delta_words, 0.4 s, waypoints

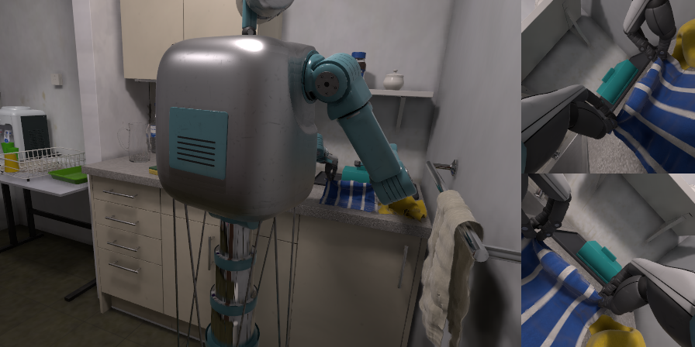R 460 325 1203, 10 94 32, 29 -33 90, 0, tips 14 38 124, 22 47 125, 4 48 125. L 299 325 1258, 13 94 30, -59 32 -74, 0, tips 18 -46 122, 21 -58 126, 3 -45 121. Base. Camera 706, 1 25 97, 100 -5 0

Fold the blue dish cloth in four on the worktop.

R near 1 tipaway 0t509546471i494470480m502483489 L right 1 near 1 tipaway 0t504462474i497534481m502506496 B500500500
